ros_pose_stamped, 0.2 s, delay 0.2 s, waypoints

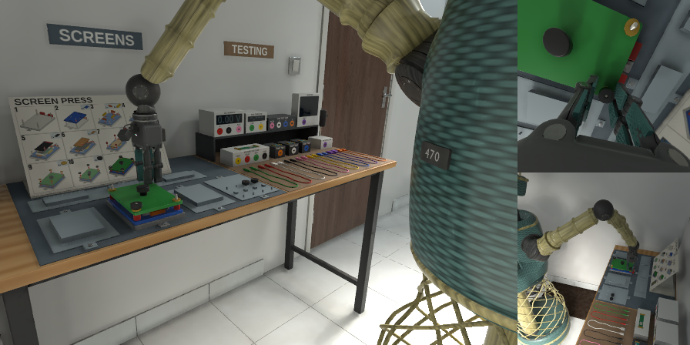R 696 -505 64, 0 0 -100, 62 -79 0, 30. Base. Camera 487 412 349, -10 -95 -29, -99 10 3
pose: {position: {x: 0.6961, y: -0.5049, z: 0.0637}, orientation: {x: 0.946, y: 0.325, z: 0.000, w: 0.001}}
gripper: {position: 0.0304}
base: {forward: 0.0000, left: 0.0000, turn_left: 0.000}

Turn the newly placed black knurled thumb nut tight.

pose: {position: {x: 0.6882, y: -0.5227, z: 0.0640}, orientation: {x: 0.946, y: 0.324, z: -0.001, w: 0.000}}
gripper: {position: 0.0298}
base: {forward: 0.0006, left: 0.0000, turn_left: 0.001}
